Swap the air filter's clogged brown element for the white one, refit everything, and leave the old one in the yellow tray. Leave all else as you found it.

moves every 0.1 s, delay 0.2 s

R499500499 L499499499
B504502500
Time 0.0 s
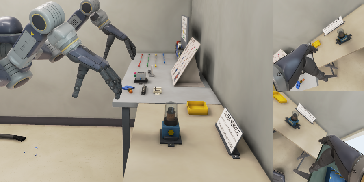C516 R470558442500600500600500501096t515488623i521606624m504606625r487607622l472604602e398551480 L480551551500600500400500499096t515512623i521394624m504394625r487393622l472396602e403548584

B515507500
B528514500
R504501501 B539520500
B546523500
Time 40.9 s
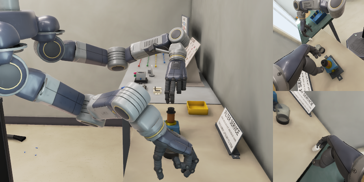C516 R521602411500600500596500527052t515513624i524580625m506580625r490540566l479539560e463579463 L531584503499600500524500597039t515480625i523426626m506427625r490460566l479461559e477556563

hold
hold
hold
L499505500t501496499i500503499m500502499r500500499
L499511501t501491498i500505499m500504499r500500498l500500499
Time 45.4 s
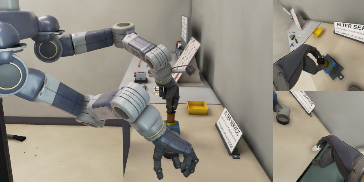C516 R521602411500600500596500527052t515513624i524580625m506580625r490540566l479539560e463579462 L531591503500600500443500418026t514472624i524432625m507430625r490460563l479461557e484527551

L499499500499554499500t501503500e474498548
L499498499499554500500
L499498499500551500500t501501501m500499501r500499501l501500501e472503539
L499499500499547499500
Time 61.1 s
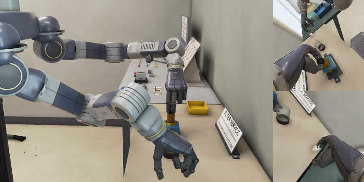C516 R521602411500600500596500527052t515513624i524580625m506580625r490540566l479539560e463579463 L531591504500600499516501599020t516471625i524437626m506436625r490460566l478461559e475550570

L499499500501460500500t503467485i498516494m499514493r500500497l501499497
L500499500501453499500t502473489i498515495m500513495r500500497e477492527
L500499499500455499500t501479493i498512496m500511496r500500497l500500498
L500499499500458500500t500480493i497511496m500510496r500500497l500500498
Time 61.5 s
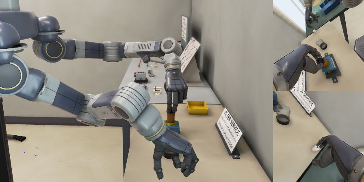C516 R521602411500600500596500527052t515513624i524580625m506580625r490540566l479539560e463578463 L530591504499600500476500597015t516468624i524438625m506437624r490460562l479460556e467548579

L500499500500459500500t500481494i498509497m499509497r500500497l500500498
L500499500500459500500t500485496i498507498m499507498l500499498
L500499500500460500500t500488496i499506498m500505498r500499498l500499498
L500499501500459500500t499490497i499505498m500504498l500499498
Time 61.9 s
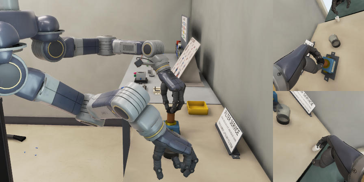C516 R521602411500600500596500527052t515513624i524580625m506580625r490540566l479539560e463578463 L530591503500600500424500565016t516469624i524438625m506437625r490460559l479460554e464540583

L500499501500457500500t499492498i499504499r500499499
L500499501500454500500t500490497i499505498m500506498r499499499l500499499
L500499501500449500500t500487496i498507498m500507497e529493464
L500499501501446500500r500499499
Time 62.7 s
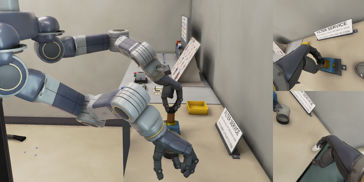C516 R521602411500600500596500527052t515513624i524580625m506580625r490540566l479539560e463578463 L531591503500600499432500426016t514469624i524440625m506437625r490457556l478458551e483536556

L497499501501463500500t500498500i499500500m500501500r500501500e507478467
L498499501500480500500t500501500i500499500m500499500e503483480
L498499501499501500500t500502500i500498500m500497500
L498499501499521500500t500503500i500496500m500496500
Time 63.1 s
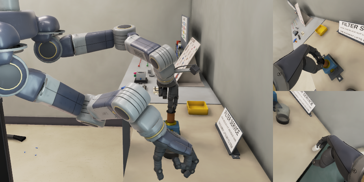C516 R521602411500600500596500527052t515513624i524580625m506580625r490540566l479539560e463579463 L531591503500600501479501402018t515471625i524438625m506436625r490457556l478458551e487527542

L498500501500540500500t500505500i500494500m500495500r500500501l500501501e490487528
L499500501500551500500t500505499i500495500m500497500r500501502l500500503
L499500500500554500500t500503499m500498500r500502506l500501504e480489544
L499499499500555500500t500501500i500498500r500501504l501503504
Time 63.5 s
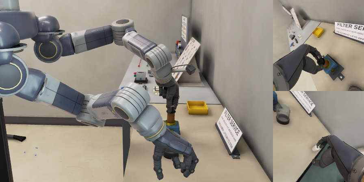C516 R521602411500600500596500527052t515513624i524580625m506580625r490540566l479539560e463578463 L531591504500600500443500418028t515475625i524433625m506432625r490458557l478459552e483522553

L498499500500555500500t500499500r500500503l501502504e473498545
L499499500499553500500r500500502l501501504
L499499500499547500500r500500502l500500502e474505535
L499499499499542500500r500500502l500500502
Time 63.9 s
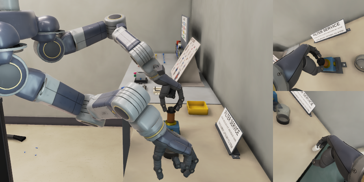C516 R521602411500600500596500527052t515513624i524580625m506580625r490540566l479539560e463578463 L531591504499600501401500485031t515477624i524430625m506430625r490459562l478461557e472521572

L500499499499539500500r500500502
L500499500499537499500r500500502
L500499500500536499500r500500502
L500499500500536500500
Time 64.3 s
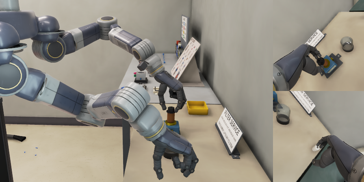C516 R521602411500600500596500527052t515513624i524580625m506580625r490540566l479539560e463579463 L530591504499600500411499546031t515476624i524430625m506430625r490460565l478461560e464526582

L499499499500538500500e504543499
L499499499500539499500e509553490
L499500499500542500500t500496500i500505500m500505500
L498501500501547500500
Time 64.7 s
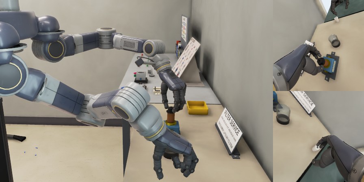C516 R521602411500600500596500527052t515513624i524580625m506580625r490540566l479539560e463579463 L531591504500600500448500586031t515476624i524430625m506430625r490460566l478461560e466544581

L498500499500545499500t500496500i500505500m500505500
L499499499500534499500t500496500i500504500m500504500
Lm500499500
L498499500501495500500t500501500i499500500m500501500
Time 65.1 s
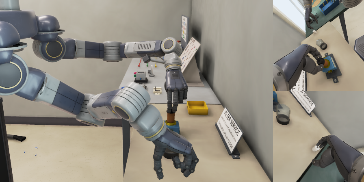C516 R521602411500600500596500527052t515513624i524580625m506580625r490540566l479539560e463578463 L531591504500600499514501599020t515472624i524436625m506436625r490460566l478461560e474549570

L498499500501475500500t501484495i499507498m500508497r500500498l501500499e487501517
L499500500500459500500t503472489i498513495m499514494r500500497l501500497e478499527
L499499500500453500500t502478492i498511496m499511495r500500497
L499499500500455499500t503477491i498511496m499512494r500500497l501500497e482485521
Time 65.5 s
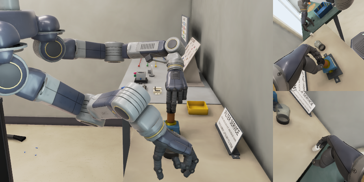C516 R521602411500600500596500527052t515513624i524580625m506580625r490540566l479539560e463579463 L531591504500600500493499600017t515469624i524438625m506437625r490459565l479461559e469549577

L499499500500458499500t503474489i498513495m500514493r500500497
L499499500500459500500t503472488i498514494m500515493r500500497l500500498
L500499500500460500500t503472488i497515494r500500497l500500498e501486500
L499499500500460500500t503473489i497514495m500514494l500500498
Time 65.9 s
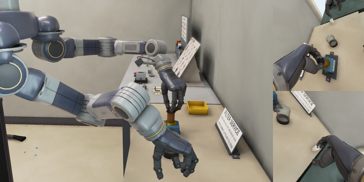C516 R521602411500600500596500527052t515513624i524580625m506580625r490540566l479539560e463579463 L531591504500600500433500574015t515468623i524438625m505437624r490460561l479461556e464541583

L499499500500458500500t503475490i497513496r500499497l500499498
L500499500500455500500t502477491i498512496m500513495l500499498e521488479
L500499500500452500500t502480492i498512496m500511495
L500499500500448500500t501482493i498511496r499499499l500499499e530494463
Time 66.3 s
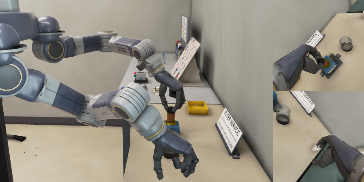C516 R521602411500600500596500527052t515513624i524580625m506580625r490540566l479539560e463579463 L530591503500600500403500522015t515468623i524438625m505437625r490459558l479460553e469537578

L500499500500445500500t501483494i498509496m500509496
L499499501500444500500t501484495i498508497m500508497r500499499l500499499e528501452
L499499501500445500500t502481493i498509497r500499499e523494452
L498500501501445501500t502477492i498510497m500510496e518479451
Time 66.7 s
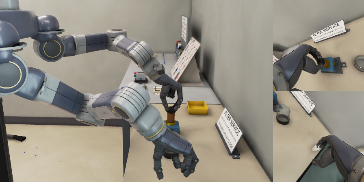C516 R521602411500600500596500527052t515513624i524580625m506580625r490540566l479539560e463578463 L531591503500600500415500447015t515469623i524439624m505438624r490458557l478459551e481536560

L498499501501452501500t501488497i499505499m500505498e512472455
L498499501500465500500t500501500i500500499m500501500r500501500e506478468
L498499501500480500500t500502500i500499500m500499500e502488482
L498499501500492500500t500503500i500497500m500497500
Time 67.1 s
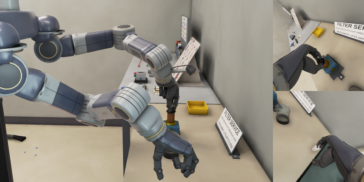C516 R521602411500600500596500527052t515513624i524580625m506580625r490540566l479539560e463579463 L531591503500600500473500404016t515469624i524438625m505438625r490458556l478459551e487527543

Lt500503500i500496500m500496500
Lt500504500i500495500m500495500r500501502l500501502
Lm501496500r500501506l500501503
Lr500501505l501503504
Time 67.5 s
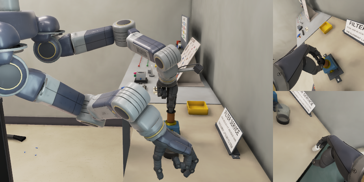C516 R521602411500600500596500527052t515513624i524580625m506580625r490540566l479539560e463579463 L531591504500600500485500401024t515473624i524434625m505434625r490459556l478459551e487525541

Li500499501l501501505
L499500499t500501501i500499501r500500502
Lm500499500r500500502l500500503
Lr500500502
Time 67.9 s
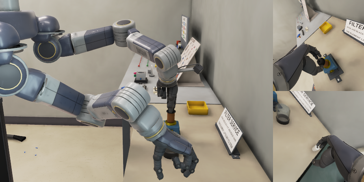C516 R521602411500600500596500527052t515513624i524580625m506580625r490540566l479539560e463579463 L531591504500600500485500401030t515476624i524431625m506431625r490460562l479461556e487526541

Lr500500502l500500502
Lr500500502
L499499500500501500500r500500502
L499499500500509500500e497488503
L499499500500520500500e494481509
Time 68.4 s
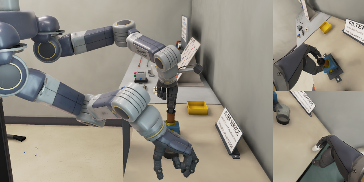C516 R521602411500600500596500527052t515513624i524580625m506580625r490540566l479539560e463579463 L531591503500600500484500401031t515477625i524431626m506430625r490460565l478461560e487526541

L499499501500535500500
L499500501499548500500
L499499501499554500500
L498499500500555499500e478493546
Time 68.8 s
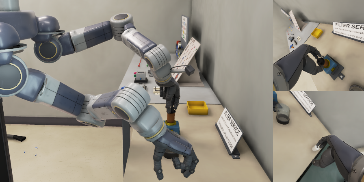C516 R521602411500600500596500527052t515513624i524580625m506580625r490540566l479539560e463579463 L531591503499600500432499427031t515477625i524431626m506430625r490460566l478461560e483519550

L498499500500555499500
L499499499500555500500e472501545
L499499499499549500500
L499499500499543500500e479508528
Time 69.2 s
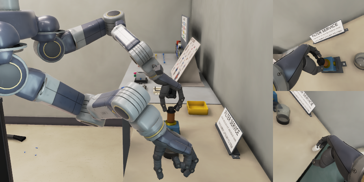C516 R521602411500600500596500527052t515513624i524580625m506580625r490540566l479539560e463579463 L531591503500600501400500491031t515477625i524431626m506430625r490460566l478461560e472517570

L500500500499539500500
L501499500499536500500
L500499500500534500500
L500499500500534499500
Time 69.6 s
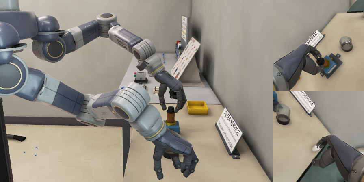C516 R521602411500600500596500527052t515513624i524580625m506580625r490540566l479539560e463579463 L531591503499600500416500554031t515477625i524431626m506430625r490460566l478461560e465522580

L499499500500536499500e502545504
L499499499500539500500e507557496
L499500499500541500500t500494500i500506500m500504501e514554484
L499501500500546500500
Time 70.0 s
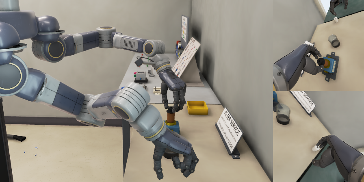C516 R521602411500600500596500527052t515513624i524580625m506580625r490540566l479539560e463579463 L531591503500600500450500586031t515477625i524431626m506430625r490460566l478461560e465540582

L499501500501549500500t500494500i500506500m500505500
L498500498500541499500t500498499i499502499m500501499
L498499499500526499500t501484495i498509497m500508497r500500499l500500499
L498499500501505500500t503470488i498515495m499514494r500500497l501500497
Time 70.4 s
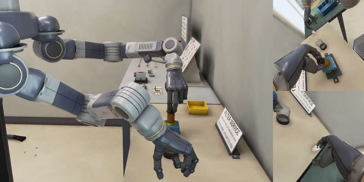C516 R521602411500600500596500527052t515513624i524580625m506580625r490540566l479539560e463579463 L531591503500600499513501599021t515472625i524437626m506434625r490460566l478461560e474550571

L499499500501485500500t503467486i498516494m499516493e493498510
L499499500501466499500t503473489i498513495m499514494r500500497l501499497
L499499500501454499500t502476491i498512496m500513495r500500497e475496530
L499499500500452500500r500500497l500500498
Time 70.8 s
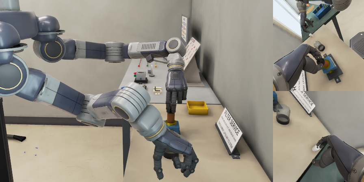C516 R521602411500600500596500527052t515513624i524580625m506580625r490540566l479539560e463579463 L531591503500600500496500600018t515469624i524438625m506435625r490460563l479461557e471549574

L499499500500456500500t502475490m500514494r500500497l500500498e485482518
L499499500500459500500r500500497l500500498
L499499500501460500500t503477492i497511496m499513495l500499498e497480505
L499499500501460500500t502479493m499512495r500499498l500499498
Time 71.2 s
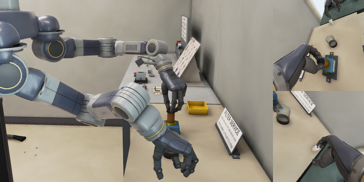C516 R521602411500600500596500527052t515513624i524580625m506580625r490540566l479539560e463579463 L531591503500600499435501576018t515469624i525438625m506434625r490460559l479460554e464543583

L499499500501459501500t502481493i498510496l500499498
L499499500500457501500t502482494m500511495
L499499500500454500500r499499499l500499499
L499499500500450500500t501478492i498513496m500513495e528494468
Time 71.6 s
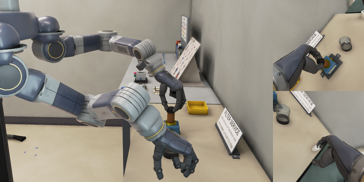C516 R521602411500600500596500527052t515513624i524580625m506580625r490540566l479539560e464579463 L531591503500600500403500525018t516469624i524437625m506434625r491459557l478459551e467537580

L499499500500447501500t501475491i498514495m500514494r499498499e532495457
L499499500500445501500t501474490m500515494
L499499500500444501500t502475490m500514494e527502450
L498499500500444501500t502476491i497512496e522492450
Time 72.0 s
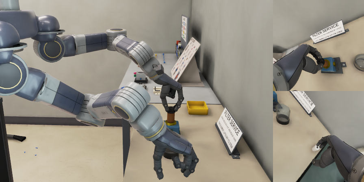C516 R521602411500600500596500527052t515513624i524580625m506580625r490540566l479539560e463579463 L531591503500600500413500450018t515469624i525438625m506434625r490458556l478458551e480536564

L498499500500446501500t502481494i498510497m499511496e516481453
L498499500500457500500t500493498i499504499m500504498e510477461
L498499500500472500500t500501500i500499500m500499500e504480474
L498499500500493500500t500502500i500498500m500498500e500485490
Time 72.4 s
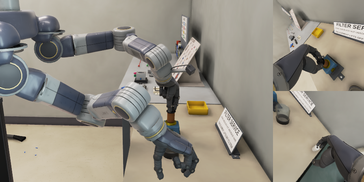C516 R521602411500600500596500527052t515513624i524580625m506580625r490540566l479539560e463578463 L531591503500600500477500403019t515470624i525438625m507434625r490457556l478458551e487529545

L498499500500513500500t500503500i500497500m500497500
L499499501499533500500t500504500i500496500m500496500e492487522
L499500501499548500500t500504500i500495500m500498500r500501502l500500502
L499499501500554500500t500503500r500502506l501502505
